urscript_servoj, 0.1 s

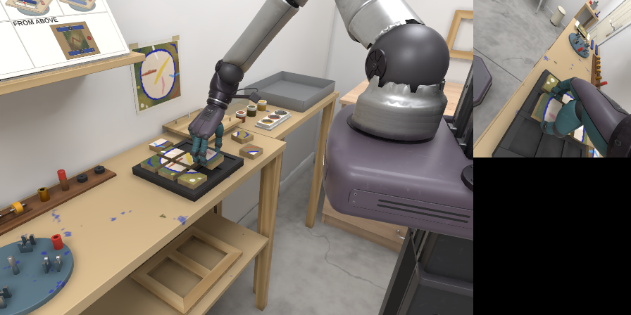R joints 57 63 29 92 8 41 -122, 466 -185 928, 3 -9 -100, 29 96 -7, 51, tips 14 14 124, 23 79 125, 6 80 125, -10 43 56, -22 42 51. Torso joints 847. Base. Camera 153 585 1385, 25 -84 -49, -95 -30 2
servoj([0.9992, 1.0989, 0.5049, 1.6022, 0.1397, 0.7080, -2.1207])
rq_move(120)
set_thumb([0.014, 0.014, 0.124])
set_index([0.023, 0.079, 0.125])
set_middle([0.006, 0.080, 0.125])
set_ring([-0.010, 0.043, 0.056])
set_little([-0.022, 0.042, 0.051])
set_torso([0.847])
set_base([0.000, 0.000, 0.0000])

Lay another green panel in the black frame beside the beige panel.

servoj([0.9930, 1.1414, 0.4982, 1.5858, 0.1317, 0.6845, -2.1312])
rq_move(158)
set_thumb([0.016, 0.032, 0.122])
set_index([0.023, 0.070, 0.124])
set_middle([0.006, 0.071, 0.123])
set_ring([-0.010, 0.042, 0.056])
set_little([-0.021, 0.041, 0.051])
set_base([0.000, 0.000, 0.0001])
